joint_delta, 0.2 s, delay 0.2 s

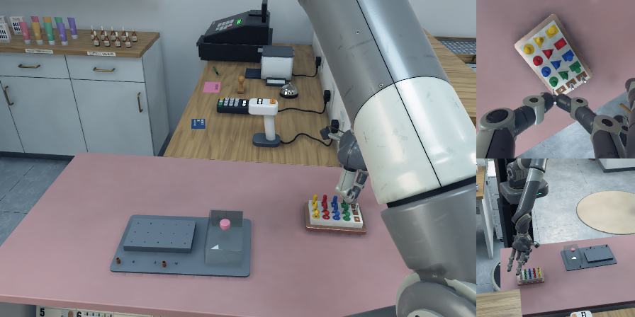R joints -11 48 -41 104 31 48 -8, 576 -203 117, 3 -6 -100, 54 -84 7, 1, tips 0 -14 175, 30 102 174, 0 10 178, -30 99 175. Torso joints 827. Base. Camera -74 253 697, 81 -21 -55, -24 -97 1

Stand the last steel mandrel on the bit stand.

R542529521492533470485499t500506497i500500500m500488495r500500500
